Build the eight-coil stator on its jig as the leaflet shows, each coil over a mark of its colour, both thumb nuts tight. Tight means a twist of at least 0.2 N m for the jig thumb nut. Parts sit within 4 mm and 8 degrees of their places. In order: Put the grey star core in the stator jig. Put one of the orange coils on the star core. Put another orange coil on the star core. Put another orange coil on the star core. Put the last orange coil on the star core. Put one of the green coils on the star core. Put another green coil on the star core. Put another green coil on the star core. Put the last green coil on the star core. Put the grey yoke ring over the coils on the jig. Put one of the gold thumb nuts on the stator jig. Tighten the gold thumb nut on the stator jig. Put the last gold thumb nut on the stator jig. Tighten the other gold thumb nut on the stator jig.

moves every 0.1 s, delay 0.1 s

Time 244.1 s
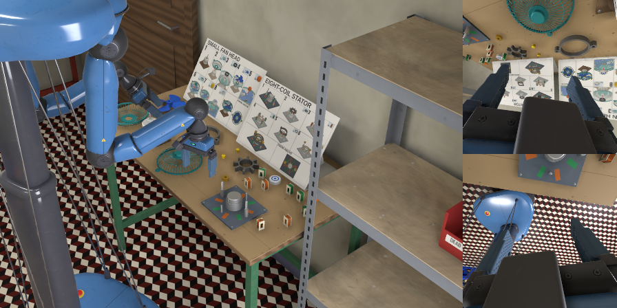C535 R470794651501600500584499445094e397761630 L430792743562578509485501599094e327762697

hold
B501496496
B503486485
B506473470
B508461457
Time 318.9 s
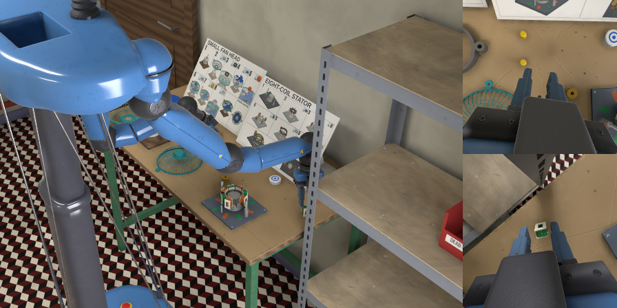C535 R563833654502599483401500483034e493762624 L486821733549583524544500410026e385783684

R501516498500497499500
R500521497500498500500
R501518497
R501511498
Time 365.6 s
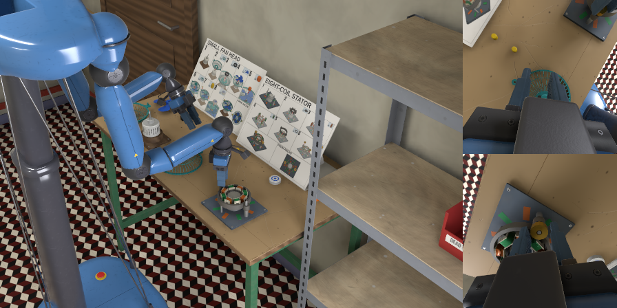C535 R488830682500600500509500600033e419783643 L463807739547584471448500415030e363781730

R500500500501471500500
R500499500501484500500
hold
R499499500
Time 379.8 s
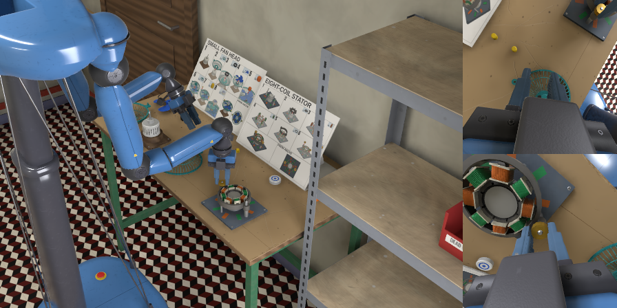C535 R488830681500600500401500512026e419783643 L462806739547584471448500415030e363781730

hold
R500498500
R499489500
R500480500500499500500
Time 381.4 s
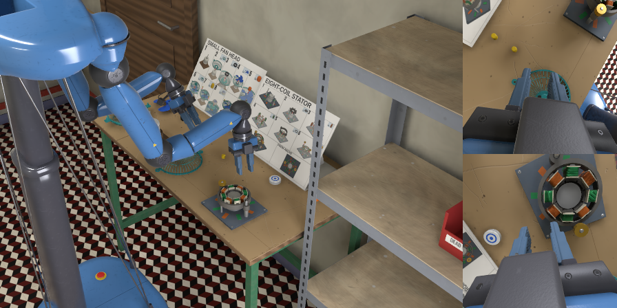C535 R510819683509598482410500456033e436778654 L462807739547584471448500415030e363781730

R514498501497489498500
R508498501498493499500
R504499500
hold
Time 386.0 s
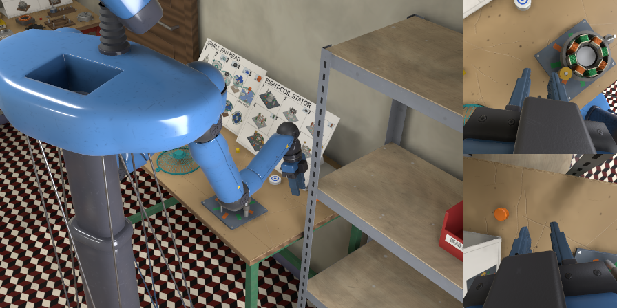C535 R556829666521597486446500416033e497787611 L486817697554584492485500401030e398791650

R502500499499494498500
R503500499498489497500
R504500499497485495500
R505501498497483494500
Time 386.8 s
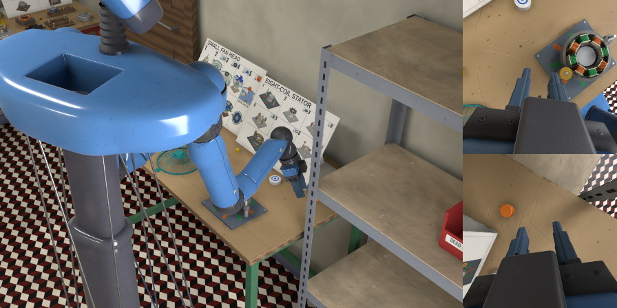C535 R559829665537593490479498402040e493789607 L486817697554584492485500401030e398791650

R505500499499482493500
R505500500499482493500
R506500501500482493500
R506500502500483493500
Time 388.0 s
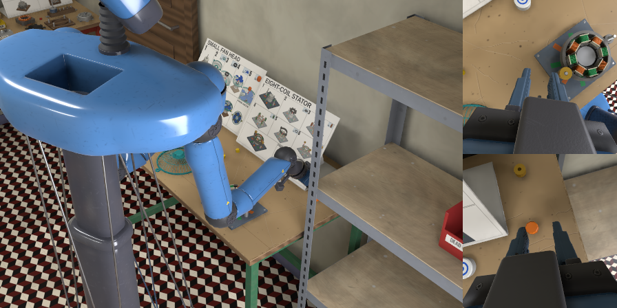C535 R575830674555578532554496416040e489792597 L486817697554584492485500401030e398791650

R538508532503491499500
R537512531502494500500
R533514530502495500500
R525512522502496500500
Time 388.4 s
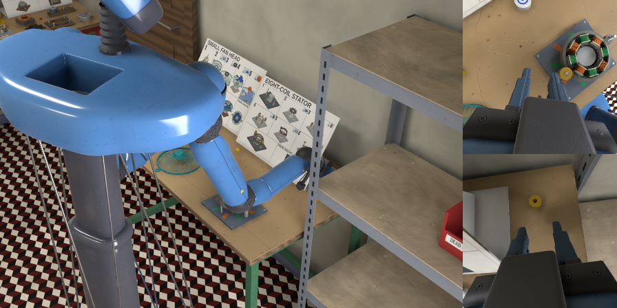C535 R591834688551575543566498425040e503786609 L486817697554584492485500401030e398791650

R516508514501498501500
R507504507
hold
hold
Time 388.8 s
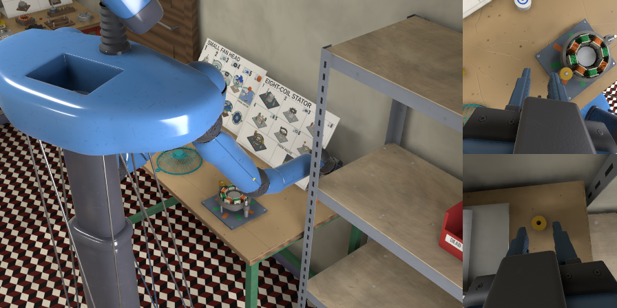C535 R600838696549574546569500427040e513779616 L486817697554584492485500401030e398791650

hold
R501503503
R504507506501499500500
R507511509
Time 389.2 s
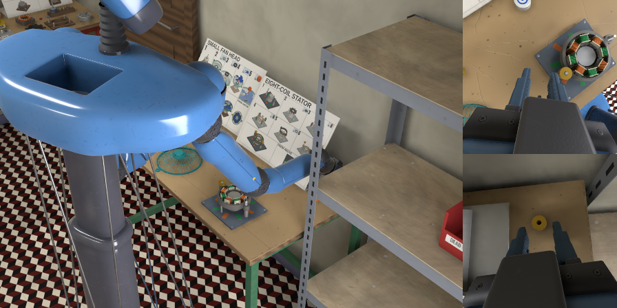C535 R599839696549575546569500427040e513779616 L486817697554584492485500401030e398791650

R509514509500500500500
R507511507
R504507504
R502503502
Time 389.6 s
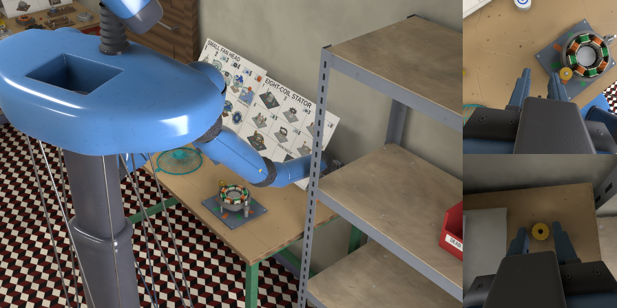C535 R603844700548574546569500428040e519773622 L486817697554584492485500401030e398791650

hold
hold
R500499500500500500460
hold
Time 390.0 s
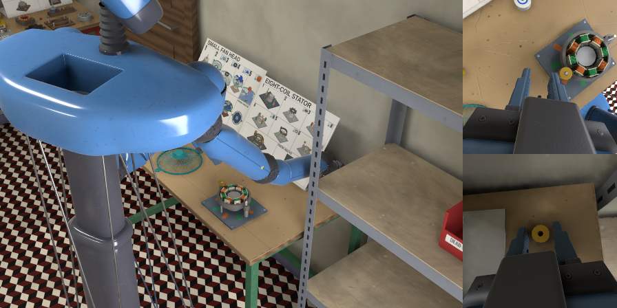C535 R603845700548574546569500428040e520771623 L486817697554584492485500401030e398791650

R500500500
hold
hold
hold
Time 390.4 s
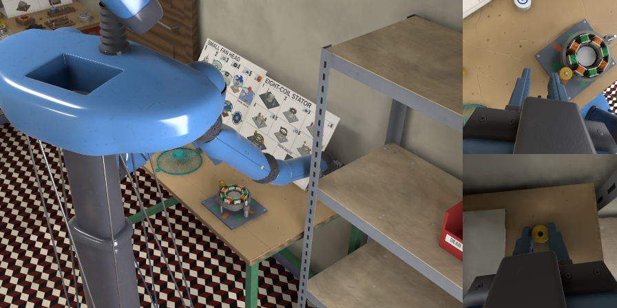C535 R604845700548574546569500428026e520771623 L486817697554584492485500401030e398791650

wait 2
R500492500
R498485499
R492481494
R484480487500501499500
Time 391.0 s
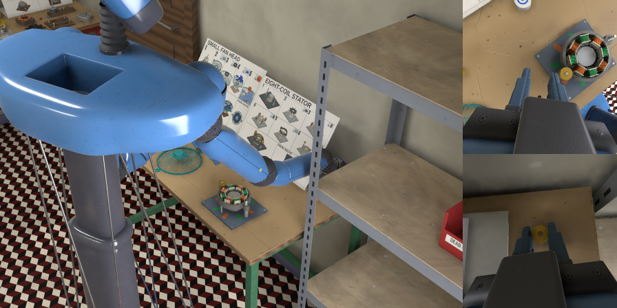C535 R603841700548574546569500428026e519773622 L486817697554584492485500401030e398791650

R474481479500502499500
R466484473499502499500
R462487472499501499500
R460488474499500499500
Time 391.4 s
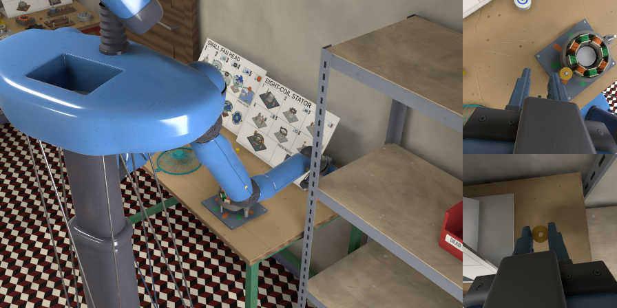C535 R590833690550574545568498426026e505784610 L486817697554584492485500401030e398791650

R458488478498499500500
R456489482498497502500
R453489488497495503500
R450489494496492504500
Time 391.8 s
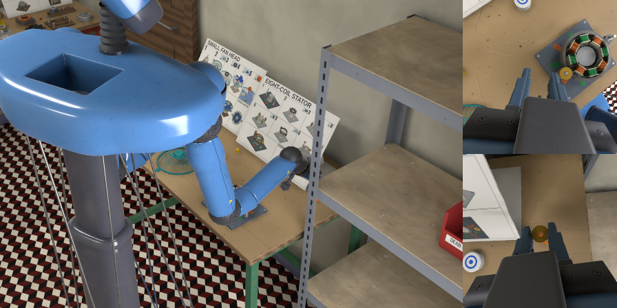C535 R571828680548576544570498428026e490791598 L486817697554584492485500401030e398791650

R450488500496490506500
R452488505496489507500
R462491507496491506500
R476495505497494504500
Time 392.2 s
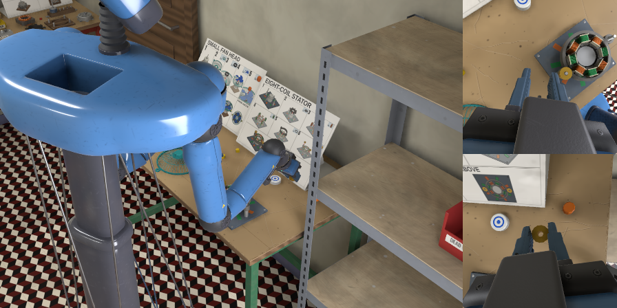C535 R550822681535582545579499439026e483793592 L486817697554584492485500401030e398791650

R488497503
hold
hold
hold
B500501499
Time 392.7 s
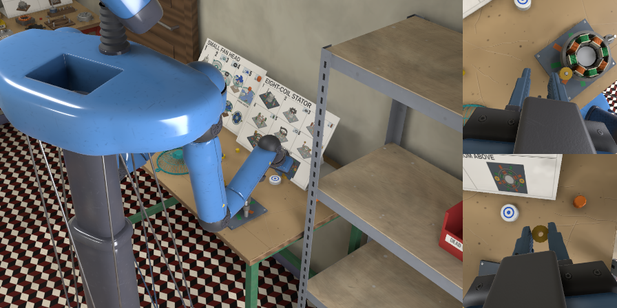C535 R546821682532584545581500442026e483793592 L486817697554584492485500401030e398791650

B500507496
B500516492
B500524487
B500531482
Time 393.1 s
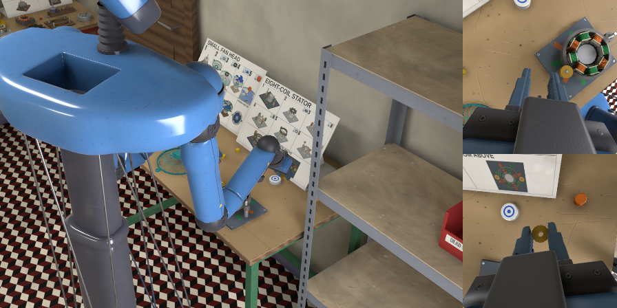C535 R544822681532584545580501440026e480793593 L484817697554584491483500401030e395791652

B500539478
B500545475
B500550472
B501554469
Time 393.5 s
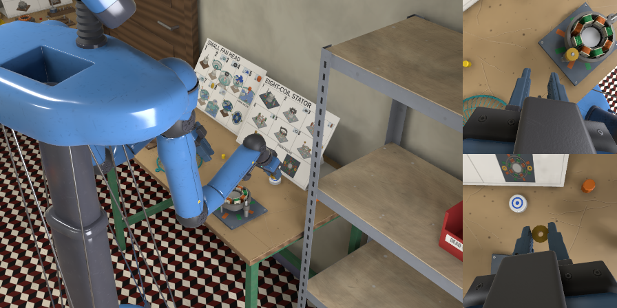C535 R534821682535584542576500435026e465793597 L476817702553584487476500403030e385791662

B501558466
B501560465
B501561465
B501562465
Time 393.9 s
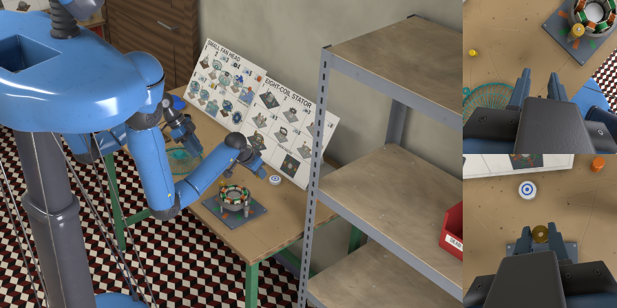C535 R521821683540584538569500427026e444793606 L465817709552584482466500406030e371791678

L500500500 B501561466
B501558467
B501554469
B501550471
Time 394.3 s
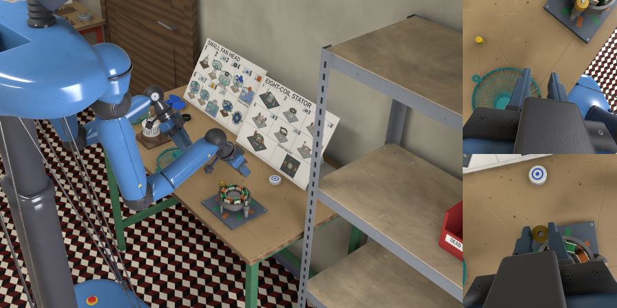C535 R507821686544584534561500421026e423793617 L454817718550583476457500410030e358791696

B500545474
B500539478
B500532482
R501500499 B500525486
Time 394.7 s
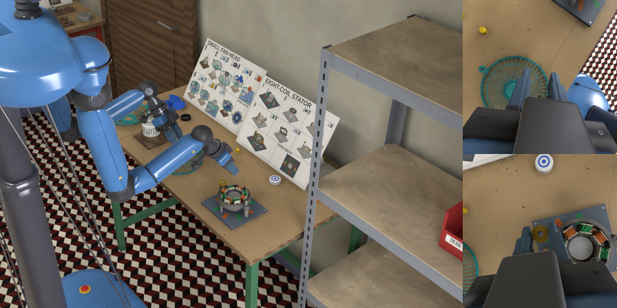C535 R497821689546584530555500416026e408793627 L447817725548583472450500413030e349791711

B500516491
B500508495
hold
hold
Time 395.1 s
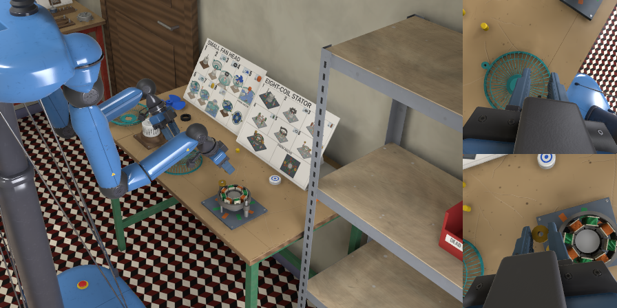C535 R495821690547584529553500415026e402793631 L445817727547583471448500415030e346791717

hold
hold
hold
R501499498500498500500
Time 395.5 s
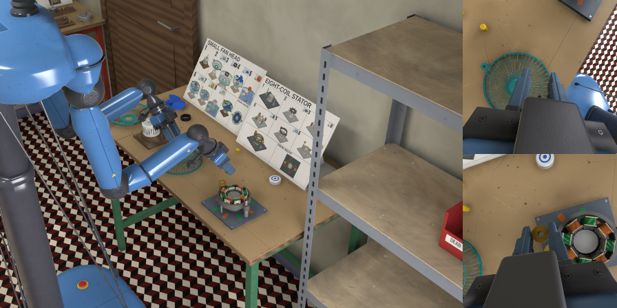C535 R495821689546584529553500415026e402793631 L445817726547584471448500415030e346791717

R503499494500494499500
R505499489501490498500
R507500485502486498500
R508499482502484499500
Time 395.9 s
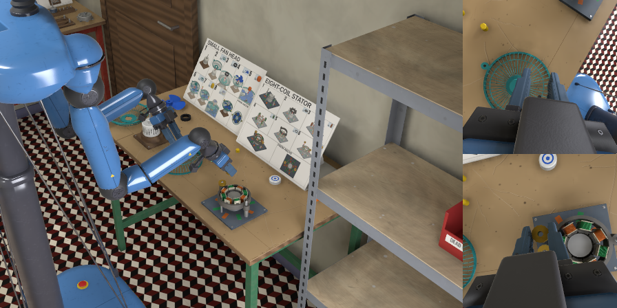C535 R496821686544583535562500422026e402793630 L445817726547584471448500415030e346791717

R508499482501483499500
R508499483501483498500
R508500482502483498500
R508499482502483499500
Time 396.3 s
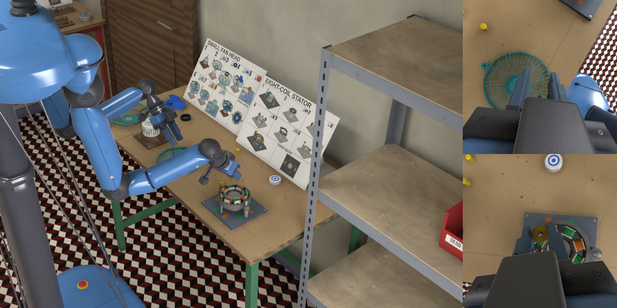C535 R500821678535581548580500440026e404793629 L445817726547584471448500415030e346791717

R508499482502482499500
R507499481501482499500
R507499481502483499500
R507499482502483499500
